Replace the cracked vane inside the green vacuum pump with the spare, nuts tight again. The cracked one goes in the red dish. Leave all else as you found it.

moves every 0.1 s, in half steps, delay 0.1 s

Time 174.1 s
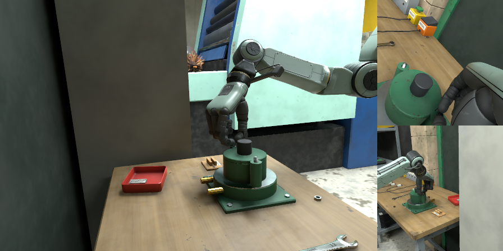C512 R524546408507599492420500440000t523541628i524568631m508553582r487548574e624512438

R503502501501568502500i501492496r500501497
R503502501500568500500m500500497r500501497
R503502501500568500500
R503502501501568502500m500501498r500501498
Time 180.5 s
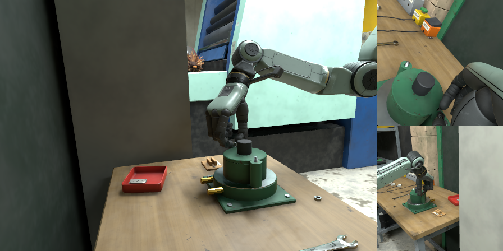C512 R524547407508600494438501422007t522538629i524574631m508553589r487549580e616507439

R499498498498440501500i501495500
R501498497498472501500t500498500i500495500
R502498499499494498500i500495500
Rt500499500i500500499
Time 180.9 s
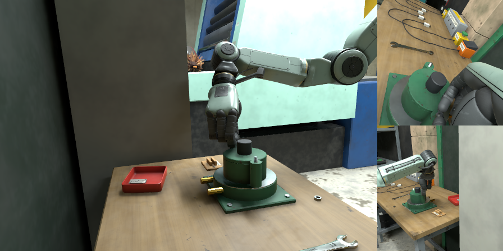C512 R524547407509600497468500405002t522539629i524568631m508553589r487549580e609501440

Rt500504499i500498498m500500499r500500499
R501502502500504500500t501507498i501496497m500500496r500500496
R499502503500530500500t501507497i501495497
R499500503500560500500i501494497m500500496r500500496
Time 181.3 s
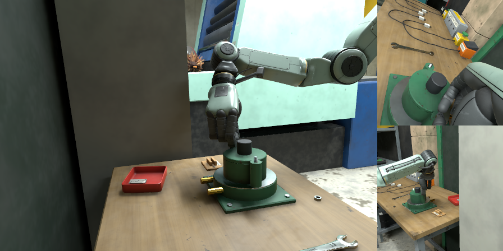C512 R524546407510599496464500407001t523541628i525568630m508553587r487549577e611503440

R501500502500574500500m500500496r500500497
R501502502500576500500i501493497m500500496r500500497
R501502502500574500500t500507497i501492496m500500496r500500497
R501502502501572502500m500500496r500501497
